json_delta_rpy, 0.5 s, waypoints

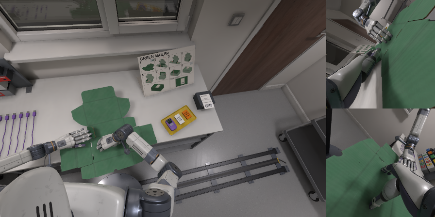R 347 29 754, 8 7 -99, -41 91 3, 96, tips 15 -13 123, 21 106 124, 6 107 125, -13 107 122, -28 104 102. L 382 231 733, 48 -25 -84, -24 88 -41, 29, tips 55 -104 75, 26 -143 97, 5 -153 103, -18 -141 102, -39 -120 88. Base. Camera 132 -185 1793, 44 -9 -89, 3 -99 12

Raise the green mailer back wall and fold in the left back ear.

{"right": {"position": {"x": -1.8, "y": -2.3, "z": -14.4}, "rotation": {"roll": -1.4, "pitch": 0.2, "yaw": 0.7}, "grip": 0.92, "thumb": {"thumb_x": -3.0, "thumb_y": 18.1, "thumb_z": 3.8}, "middle": {"middle_x": 0.0, "middle_y": -11.0, "middle_z": 2.0}}, "left": {"position": {"x": -12.8, "y": -8.0, "z": 33.7}, "rotation": {"roll": 0.7, "pitch": -1.5, "yaw": 0.0}, "grip": 0.29, "thumb": {"thumb_x": 0.0, "thumb_y": 0.0, "thumb_z": 0.1}, "index": {"index_x": -0.1, "index_y": 0.0, "index_z": 0.0}, "middle": {"middle_x": -0.1, "middle_y": -1.9, "middle_z": -3.5}, "ring": {"ring_x": 0.3, "ring_y": -3.0, "ring_z": -3.9}, "little": {"little_x": -0.6, "little_y": -2.4, "little_z": -3.2}}, "base": {"forward": 0.1, "left": -0.1, "turn_left": 0.0}}
